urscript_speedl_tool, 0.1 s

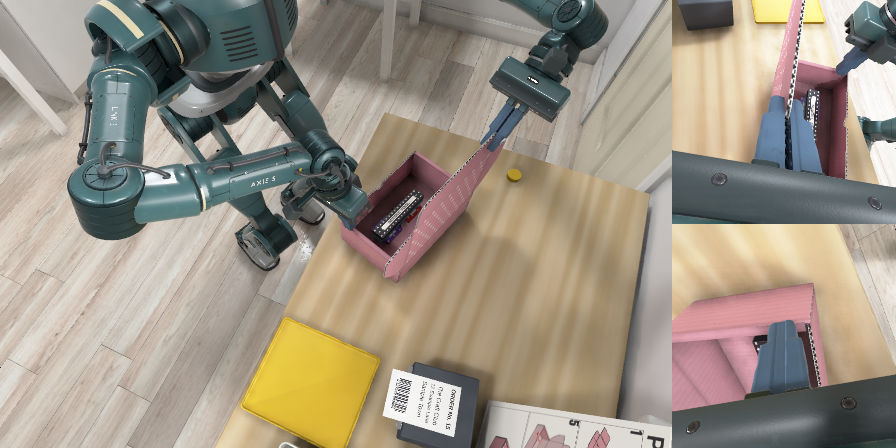R -4 777 413, 21 98 -6, -71 19 67, 0. L 229 601 462, -55 62 -56, -72 -2 69, 2. Base. Camera 865, -3 88 47, 100 4 0

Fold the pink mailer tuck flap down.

speedl(in_tool([0.000, 0.000, 0.000, 0.00, 0.00, 0.00]), a=5) # right
rq_move(255) # right
speedl(in_tool([-0.003, 0.048, 0.013, 0.64, 0.04, 0.94]), a=5) # left
rq_move(255) # left
set_base([0.000, 0.000, 0.00])
